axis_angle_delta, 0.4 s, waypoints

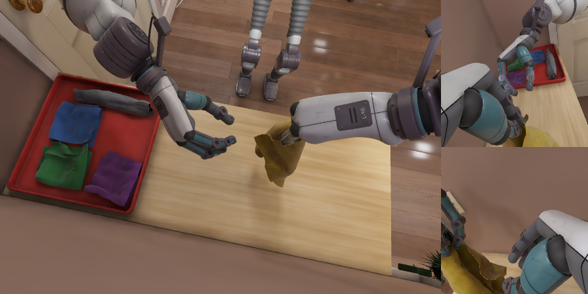R 790 -177 275, -10 84 -53, 99 11 -1, 26, tips 22 35 153, 30 81 155, 6 82 155. L 789 -42 343, -21 -6 -98, -28 96 0, 0, tips 18 -49 153, 31 -58 153, 3 -62 155. Base. Camera 980 -177 765, -29 -1 -96, -14 99 3

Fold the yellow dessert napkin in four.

right position: 0.0 0.0 0.0; rotation: 0.97 0.20 0.17 0.5; gripper: 2.6; thumb: 0.0 0.0 0.0; index: 0.0 0.0 0.0; middle: 0.0 0.0 0.0
left position: 0.0 -0.1 0.0; thumb: 0.8 -3.7 -1.7; index: -0.3 2.1 -1.0; middle: 0.4 1.3 -0.7
base: 0.0 0.0 0.0
